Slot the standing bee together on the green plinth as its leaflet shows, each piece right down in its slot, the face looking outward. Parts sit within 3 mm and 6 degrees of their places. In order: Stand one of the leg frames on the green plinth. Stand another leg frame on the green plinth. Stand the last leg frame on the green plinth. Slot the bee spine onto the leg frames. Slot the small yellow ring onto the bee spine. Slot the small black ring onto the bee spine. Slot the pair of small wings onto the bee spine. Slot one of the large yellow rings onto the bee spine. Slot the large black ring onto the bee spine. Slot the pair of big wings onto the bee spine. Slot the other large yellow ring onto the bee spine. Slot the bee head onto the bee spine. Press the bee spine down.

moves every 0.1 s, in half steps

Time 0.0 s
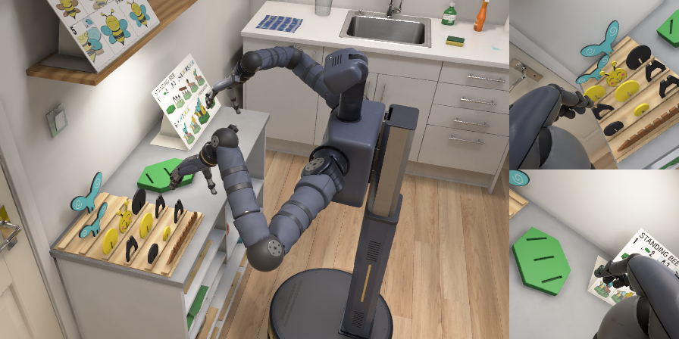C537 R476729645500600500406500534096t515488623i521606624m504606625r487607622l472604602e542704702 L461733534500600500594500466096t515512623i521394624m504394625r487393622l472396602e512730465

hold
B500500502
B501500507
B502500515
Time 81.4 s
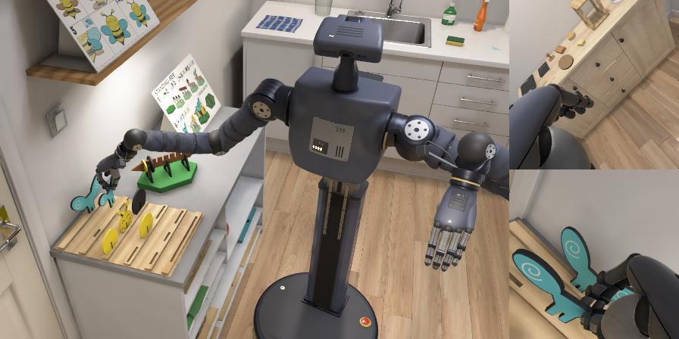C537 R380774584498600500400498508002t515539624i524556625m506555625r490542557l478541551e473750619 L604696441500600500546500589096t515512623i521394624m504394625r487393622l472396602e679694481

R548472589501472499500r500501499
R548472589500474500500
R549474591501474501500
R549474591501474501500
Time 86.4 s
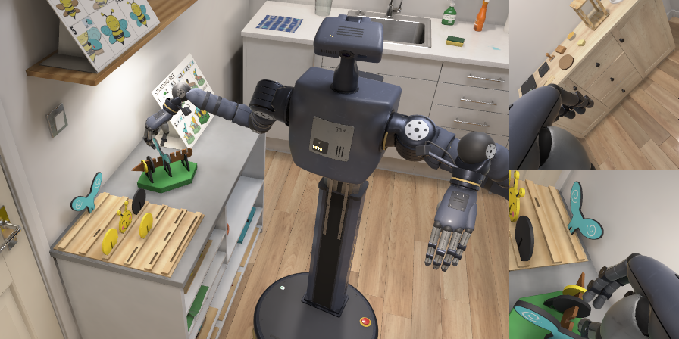C537 R413765636495600497410494457020t515530624i524564625m506564625r490540566l479539559e510744646 L604696441500600500546500589096t515512623i521394624m504394625r487393622l472396602e679694481

R497508398500528497500
R497510398501528499500
R497510398500528497500e482538452
R496510400500528497500e473540447
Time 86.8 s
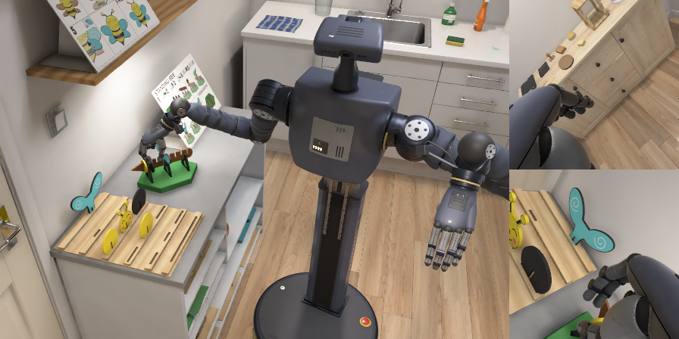C537 R413767616496600498404495474022t515529624i524565625m507565625r490540566l478539560e509752638 L604696441500600500546500589096t515512623i521394624m504394625r487393622l472396602e679694481

R496510400500528497500
R497510398500528497500
R499510400500528497500
R497510401501528499500
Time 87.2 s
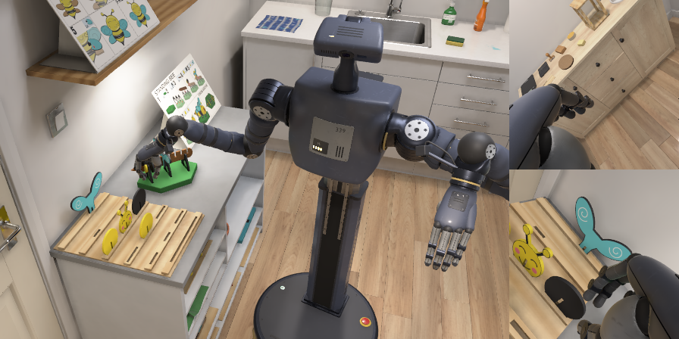C537 R413770591498600499400498498022t515529624i524565625m507565625r490540566l478539560e501759625 L604696441500600500546500589096t515512623i521394624m504394625r487393622l472396602e679694481

R496510400501528499500
R496510400500528497500
R499510402501528496500
R499512411501526496500
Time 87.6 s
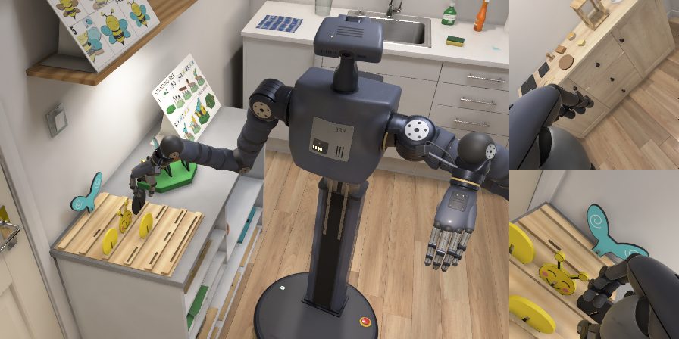C537 R412772570500600500402500519022t515529624i524565625m506565625r490540566l478539560e492764608 L604696441500600500546500589096t515512623i521394624m504394625r487393622l472396602e679694481

R498520438501516499500
R499528469500508500500
R500520492
R500508500
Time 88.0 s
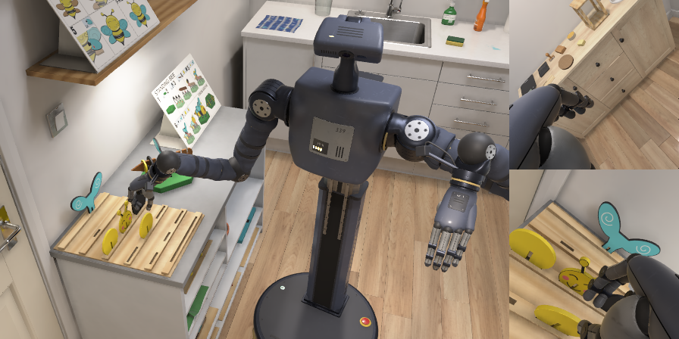C537 R412776561500600500404500528022t515529624i524565625m506565625r490540566l478539560e490765600 L604696440500600500546500589096t515512623i521394624m504394625r487393622l472396602e679694481

hold
R500500500
R500502500t500502500i500498500m500498500
R499520501t500505499m500498499
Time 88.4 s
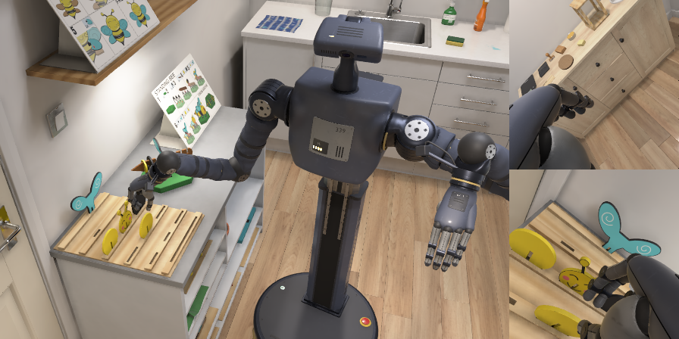C537 R412777561500600500404500527021t515529624i524565625m506565625r490540566l478539560e491765600 L604696440500600500546500589096t515512623i521394624m504394625r487393622l472396602e679694481

R499540501t500502500i500498500m500498500
R497546500t500504499m500498499e517502511
R500542500t500501500i500497500m500498500
R500526500t500503500i500495500m500496500
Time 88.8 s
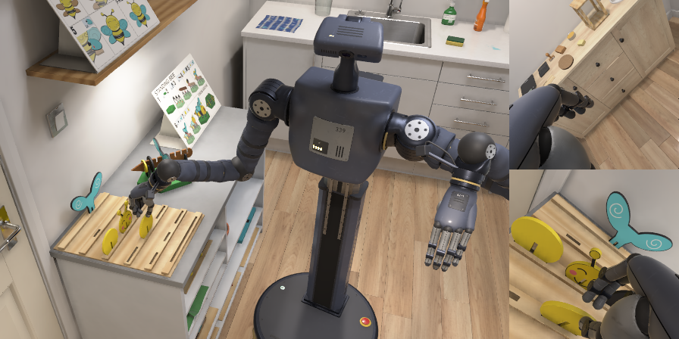C537 R412786561500600500404500527014t515533624i524562625m506562625r490540566l478539560e494766602 L604696441500600500546500589096t515512623i521394624m504394625r487393622l472396602e679693482

R500510500i500495500
R500502500t500503500i500495500m500496500
Rt500503500i500495500m500496500
Rt500503500i500495500m500496500
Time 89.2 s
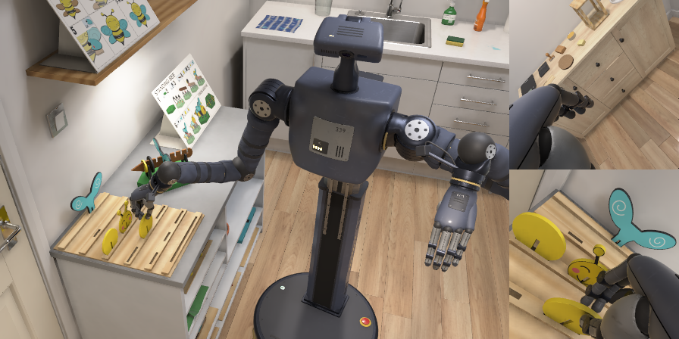C537 R412787561500600500404500527007t515535624i524557625m506558625r490540566l478539560e495766602 L604696441500600500546500589096t515512623i521394624m504394625r487393622l472396602e679694482

Rt500503500i500494500m500495500
Rt500499500i500500499m500495500
Rt500501500i499497499m500499500
Rt501507498i499496499m500499499r500500499l501500499
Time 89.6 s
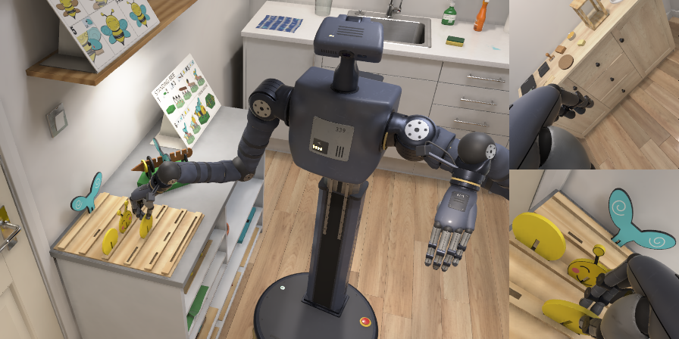C537 R412787561500600500404500527005t515534625i524554625m507554626r490540566l478539560e495766602 L604696441500600500546500589096t515512623i521394624m504394625r487393622l472396602e679694482

Rt501512496i499495498m499498498r500500497l501500498
Rt501514496i498494498m499496498l501500497
Rt501512496m499496498r500500497
R500496500i498493497m500495497r500500497l500500498
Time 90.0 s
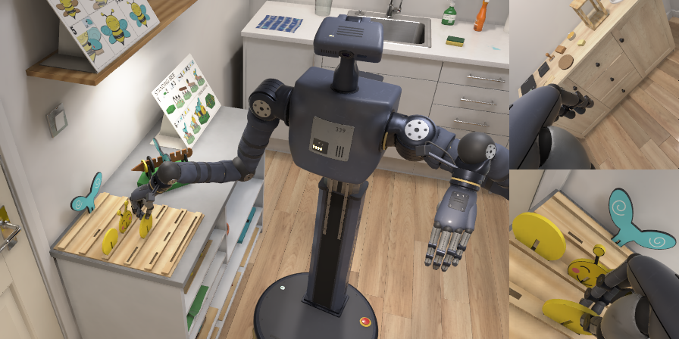C537 R412787561500600500404500527002t515537624i524554626m506554625r490540563l479540557e495766602 L604696441500600500546500589096t515512623i521394624m504394625r487393622l472396602e679694482

R500476503r500500497l500500498
R500454508500498500500r500500497l500500498
R498446534500488500500i499493498m500496498r500500497l501501498
R497446564500480500500
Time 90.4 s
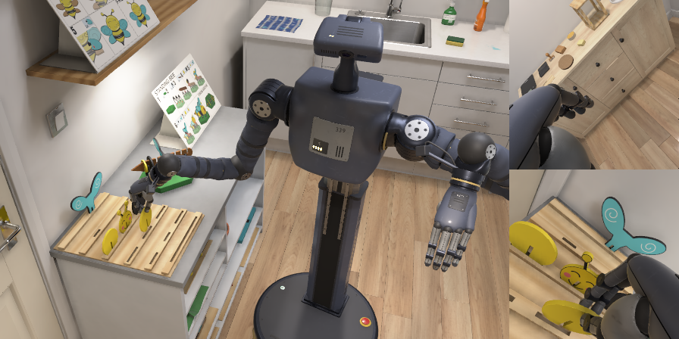C537 R411779564500600500403500524002t515537624i524553626m507554625r490540559l479540554e493765604 L604696440500600500546500589096t515512623i521394624m504394625r487393622l472396602e679694482

R499454585500474500500m499495498r500501498l500501498
R500462593501472501500
R500466596501470501500
R500464596501470501500r500501499l500501499
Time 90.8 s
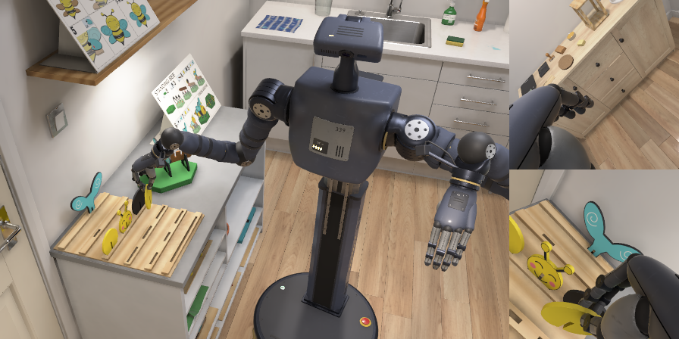C537 R411770584499600501400499503002t515537624i525553626m506555625r490541558l479541552e496760620 L604696441500600500546500589096t515512623i521394624m504394625r487393622l472396602e679694482

R500464593500470503500
R500466593499472501500
R500468596500472500500r499501499l500500499
R498466595501470501500
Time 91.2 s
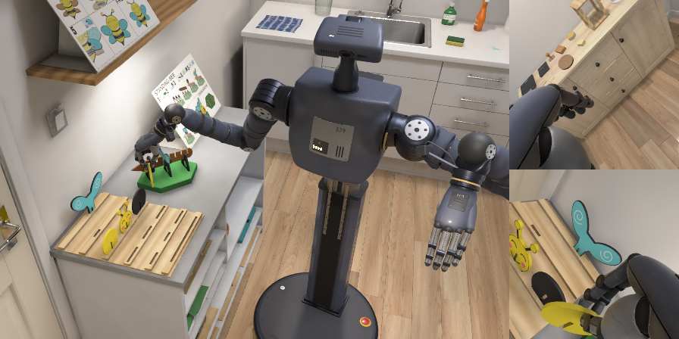C537 R411763604498600501402498481002t515537624i525553626m506555625r490542557l478542551e500753634 L604696441500600500546500589096t515512623i521394624m504394625r487393622l472396602e679694482

R498466595501470501500
R498466595501472501500
R500466593501472501500
R501470592500472500500
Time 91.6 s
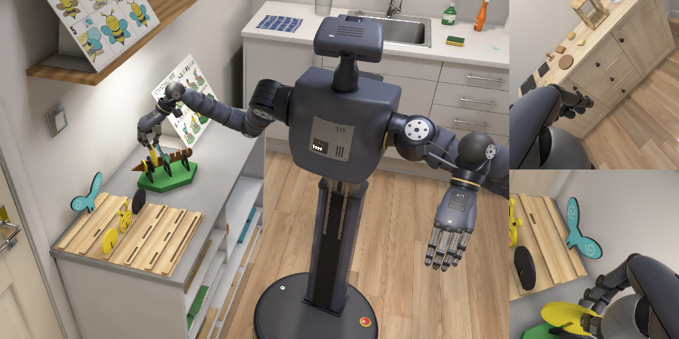C537 R410755625497600501408497460002t515537624i525553626m506555625r490542556l478542551e502745644 L604696441500600500546500589096t515512623i521394624m504394625r487393622l472396602e679694482

R499486582500474500500
R499508565501480501500
R500526535501488501500
R500536511
